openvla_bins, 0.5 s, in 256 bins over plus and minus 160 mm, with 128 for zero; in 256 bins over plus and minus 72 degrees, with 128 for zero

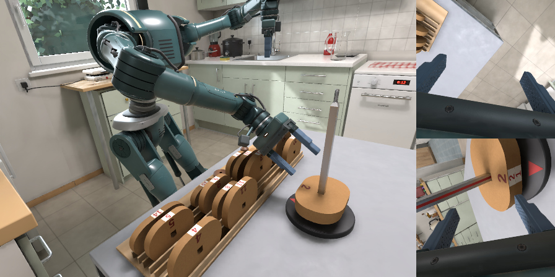R 236 55 583, 68 68 -26, -37 63 68, 83. L 245 -349 941, 8 91 41, 28 -42 86, 110. Base. Camera 433, -8 -91 -41

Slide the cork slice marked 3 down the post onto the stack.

103 110 145 149 115 151 129 128 128 128 128 128 128 255 128 128 128
